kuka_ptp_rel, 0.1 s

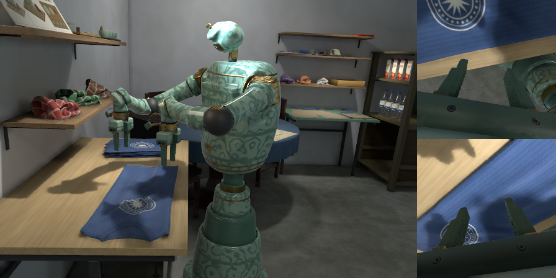R joints 60 25 -53 91 111 -138 -25, 498 -153 987, 0 1 -100, -78 -62 -1, 56. L joints 81 30 -89 117 112 -110 71, 375 90 986, 0 0 -100, -78 -63 0, 56. Torso joints 389. Base. Camera 815 1195 1397, -47 -84 -26, -88 47 5

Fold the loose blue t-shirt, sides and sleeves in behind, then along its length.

R: PTP_REL {A1 -1.00, A2 -2.57, A3 0.85, A4 -3.36, A5 -3.75, A6 1.39, A7 -5.59}
L: PTP_REL {A1 -1.01, A2 -1.92, A3 -1.18, A4 -1.57, A5 -1.67, A6 0.92, A7 3.45}
